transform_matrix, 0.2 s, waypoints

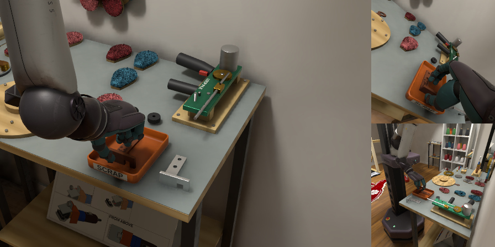R 402 -54 39, 18 5 -98, 96 21 19, 29, tips 15 25 124, 24 69 125, 7 68 125, -10 41 58, -22 40 53. Base. Camera 24 -483 519, 64 48 -60, 62 -79 4
matrix: -0.218 0.959 0.182 0.402 0.976 0.213 0.046 -0.054 0.005 0.187 -0.982 0.039; gripper: 0.029; thumb: 0.015 0.025 0.124; index: 0.024 0.069 0.125; middle: 0.007 0.068 0.125; ring: -0.010 0.041 0.058; little: -0.022 0.040 0.053
base: 0.000 0.000 0.000

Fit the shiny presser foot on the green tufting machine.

matrix: -0.231 0.958 0.172 0.404 0.973 0.226 0.047 -0.070 0.006 0.178 -0.984 0.061; gripper: 0.034; thumb: 0.015 0.023 0.125; index: 0.024 0.072 0.125; middle: 0.007 0.072 0.125; ring: -0.010 0.041 0.063; little: -0.022 0.039 0.057
